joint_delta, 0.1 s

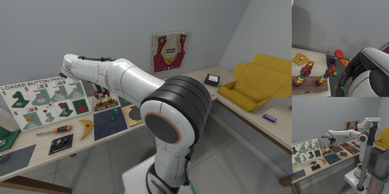R joints -26 0 100 -60 77 53, 592 125 174, 2 -2 -100, 80 -61 3, 0, tips 24 52 155, 26 79 157, 9 64 90, -14 61 80, -31 59 73. Torso joints 340. Base. Camera 15 119 595, 67 -34 -66, -45 -89 0

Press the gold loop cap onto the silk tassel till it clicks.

R572500478612371340500t501509496i501492496r500500500l500500500
